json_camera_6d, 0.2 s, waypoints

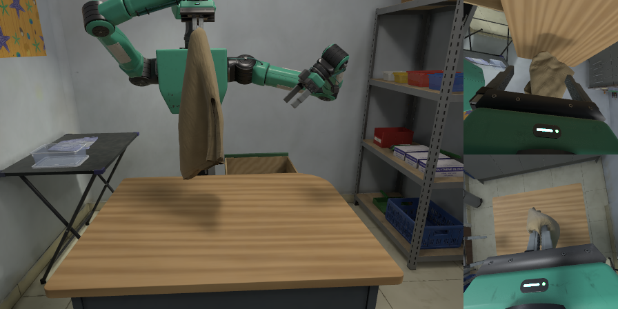R -107 -377 1014, 5 96 -28, -100 3 -6, 5. L 212 -190 1131, -70 69 18, 6 31 -95, 110. Base. Camera 1347, -2 -95 -32
{"right": {"position": [-0.107, -0.377, 1.014], "rotation": [0.048, -0.279, -0.959, -0.998, 0.034, -0.059], "gripper": 0.005}, "left": {"position": [0.212, -0.190, 1.131], "rotation": [0.716, 0.648, 0.260, 0.061, 0.313, -0.948], "gripper": 0.110}, "base": [0.000, 0.000, 0.000]}

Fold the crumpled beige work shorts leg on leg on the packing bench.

{"right": {"position": [-0.107, -0.378, 1.014], "rotation": [0.047, -0.281, -0.959, -0.998, 0.035, -0.059], "gripper": 0.000}, "left": {"position": [0.212, -0.190, 1.131], "rotation": [0.716, 0.648, 0.260, 0.061, 0.314, -0.948], "gripper": 0.110}, "base": [0.000, 0.000, 0.000]}
